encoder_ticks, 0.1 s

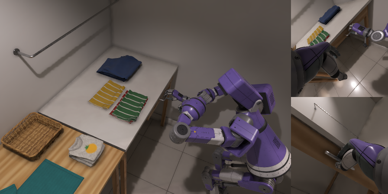R joints 93 38 -92 87 -54 -50 126, 696 -104 745, 82 18 -54, 53 12 84, 15, tips 15 33 123, 21 63 125, 4 65 125, -12 64 121. L joints 135 46 -81 138 75 -93 85, 420 85 905, -11 -1 -99, -99 10 11, 70, tips 15 -4 124, 21 -90 126, 4 -89 125, -12 -91 121. Torso joints 267. Base. Camera 60 1131 2032, 41 -60 -69, -80 -60 5
3105,2482,997,3035,1429,1483,3478,15,15,33,123,21,63,125,4,65,125,-12,64,121,3579,2574,1129,3621,2896,992,3020,70,15,-4,124,21,-90,126,4,-89,125,-12,-91,121,267,0,0,2048

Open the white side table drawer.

3105,2478,999,3034,1435,1478,3471,4,16,44,120,21,56,123,4,61,124,-12,62,121,3579,2575,1129,3621,2896,992,3020,70,15,-4,124,21,-89,126,4,-89,125,-12,-90,121,267,0,0,2048
